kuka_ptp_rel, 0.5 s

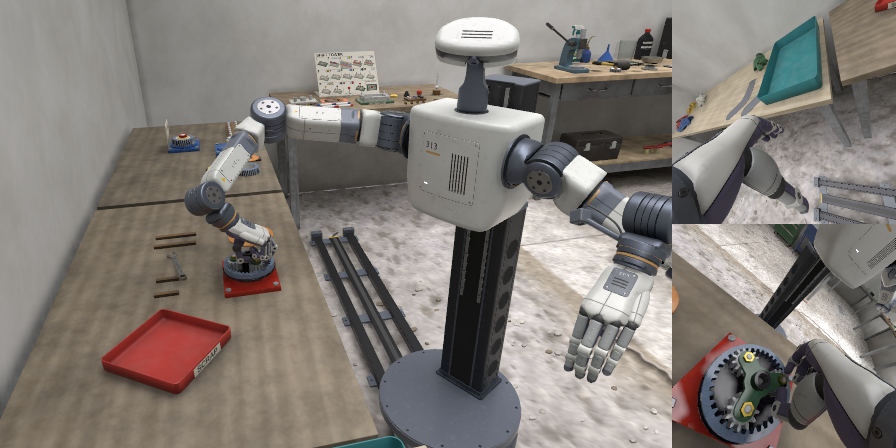R joints 101 43 -122 75 -45 91 51, 505 -292 61, 0 0 -100, -87 50 0, 11, tips 17 29 106, 18 66 107, 6 43 74, -10 41 64, -21 39 59. L joints -16 64 46 122 72 -90 12, 409 473 188, 0 0 -100, -100 0 0, 96, tips 15 12 123, 21 -106 124, 4 -106 125, -13 -107 122, -28 -104 102. Torso joints 610. Base. Camera 1121 652 705, -62 -65 -44, -72 69 -1

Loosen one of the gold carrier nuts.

R: PTP_REL {A1 0.34, A2 3.95, A3 0.27, A4 2.38, A5 2.49, A6 -6.75, A7 11.19}
R: GRIP(10.9)
R: SET_ring({ring_x 0.0, ring_y 0.0, ring_z 1.2})
L: PTP_REL {A1 0.00, A2 0.02, A3 -0.04, A4 -0.05, A5 0.00, A6 0.04, A7 -0.02}
